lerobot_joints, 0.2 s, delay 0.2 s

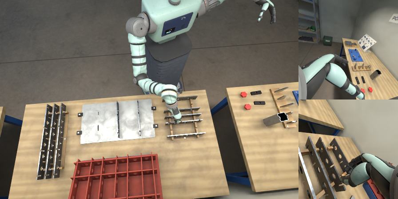R joints 42 19 -1 101 56 -120 55, 572 -224 127, 0 0 -100, 100 3 0, 17, tips 13 25 104, 17 54 105, 3 54 105. L joints -19 96 73 140 -141 119 -74, 361 366 418, 77 -32 -55, -22 -95 24, 81, tips 13 10 103, 18 -89 104, 3 -89 105. Torso joints 250. Base. Camera 737 -469 1069, -33 15 -93, 41 91 0
{"right_j1.pos": 41.7, "right_j2.pos": 19.3, "right_j3.pos": -1.3, "right_j4.pos": 101.4, "right_j5.pos": 56.4, "right_j6.pos": -120.0, "right_j7.pos": 55.0, "right_grip.pos": 21, "right_thumb_x.pos": 12.9, "right_thumb_y.pos": 24.5, "right_thumb_z.pos": 104.4, "right_index_x.pos": 17.4, "right_index_y.pos": 53.8, "right_index_z.pos": 105.4, "right_middle_x.pos": 3.0, "right_middle_y.pos": 53.7, "right_middle_z.pos": 104.9, "left_j1.pos": -19.1, "left_j2.pos": 95.7, "left_j3.pos": 72.5, "left_j4.pos": 139.8, "left_j5.pos": -141.1, "left_j6.pos": 119.0, "left_j7.pos": -73.5, "left_grip.pos": 100, "left_thumb_x.pos": 12.7, "left_thumb_y.pos": 10.3, "left_thumb_z.pos": 103.3, "left_index_x.pos": 17.8, "left_index_y.pos": -89.0, "left_index_z.pos": 104.3, "left_middle_x.pos": 3.4, "left_middle_y.pos": -89.5, "left_middle_z.pos": 105.3, "t1.pos": 250.1, "forward.pos": 0.0, "left.pos": 0.0, "turn_left.pos": 0.0}

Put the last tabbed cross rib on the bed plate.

{"right_j1.pos": 47.6, "right_j2.pos": 12.3, "right_j3.pos": -7.5, "right_j4.pos": 92.5, "right_j5.pos": 41.2, "right_j6.pos": -121.0, "right_j7.pos": 72.7, "right_grip.pos": 21, "right_thumb_x.pos": 13.0, "right_thumb_y.pos": 24.8, "right_thumb_z.pos": 104.5, "right_index_x.pos": 17.4, "right_index_y.pos": 53.5, "right_index_z.pos": 105.4, "right_middle_x.pos": 3.0, "right_middle_y.pos": 53.4, "right_middle_z.pos": 104.9, "left_j1.pos": -19.1, "left_j2.pos": 95.7, "left_j3.pos": 72.6, "left_j4.pos": 139.8, "left_j5.pos": -141.0, "left_j6.pos": 119.0, "left_j7.pos": -73.6, "left_grip.pos": 100, "left_thumb_x.pos": 12.7, "left_thumb_y.pos": 10.2, "left_thumb_z.pos": 103.3, "left_index_x.pos": 17.8, "left_index_y.pos": -89.0, "left_index_z.pos": 104.3, "left_middle_x.pos": 3.4, "left_middle_y.pos": -89.4, "left_middle_z.pos": 105.3, "t1.pos": 249.9, "forward.pos": 0.0, "left.pos": 0.1, "turn_left.pos": 0.0}
